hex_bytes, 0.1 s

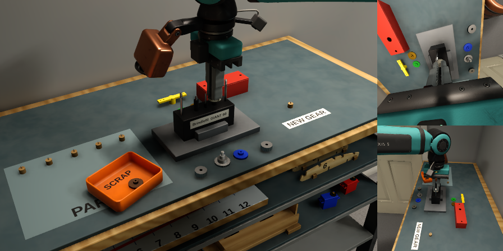R 43 415 729, 0 100 -1, 49 0 -87, 7. Camera 520, -1 56 83, 100 2 0

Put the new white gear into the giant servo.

80080080C800800800FFF
